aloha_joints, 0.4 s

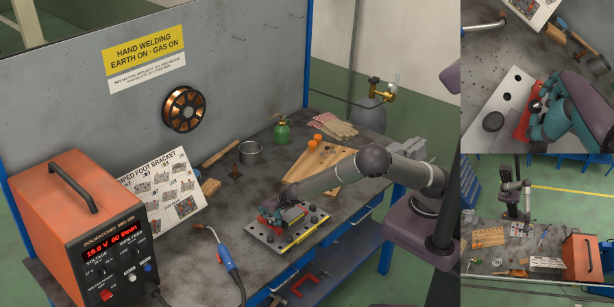R joints -73 56 -41 97 19 11 38, 507 338 55, 0 0 -100, 100 0 0, 20, tips 17 22 106, 17 71 107, 6 44 72, -10 41 63, -22 40 56. Torso joints 747. Base. Camera -436 1335 1332, 63 -54 -57, -67 -74 -5
[-1.281, 0.985, -0.712, 1.693, 0.325, 0.186, 0.655, 0.21, 0.017, 0.022, 0.106, 0.017, 0.071, 0.107, 0.006, 0.044, 0.072, -0.010, 0.041, 0.063, -0.022, 0.040, 0.056, 0.747, 0.000, 0.000, 0.000]

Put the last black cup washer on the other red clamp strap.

[-1.301, 0.859, -0.801, 1.728, 0.288, 0.302, 0.641, 0.21, 0.017, 0.022, 0.106, 0.017, 0.072, 0.107, 0.006, 0.044, 0.074, -0.010, 0.041, 0.065, -0.021, 0.040, 0.059, 0.747, 0.000, 0.000, 0.000]
